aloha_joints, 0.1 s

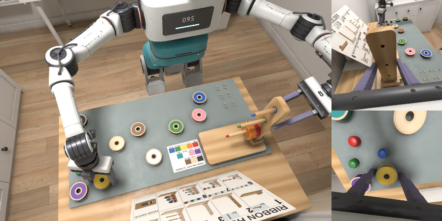R joints 97 52 -105 63 -87 75 -149, 595 -459 27, 16 -6 -98, 34 94 0, 79. L joints 87 44 -73 59 -47 85 -72, 578 176 196, 0 -82 -57, -100 0 0, 60. Torso joints 290. Base. Camera 779 -252 799, -47 12 -88, 25 97 -1
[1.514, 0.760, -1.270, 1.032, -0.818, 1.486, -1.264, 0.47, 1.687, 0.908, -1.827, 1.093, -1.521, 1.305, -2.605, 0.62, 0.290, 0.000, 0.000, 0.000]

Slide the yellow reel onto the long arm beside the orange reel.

[1.514, 0.761, -1.270, 1.033, -0.818, 1.485, -1.264, 0.39, 1.682, 0.905, -1.827, 1.091, -1.522, 1.302, -2.604, 0.30, 0.290, 0.000, 0.000, 0.000]
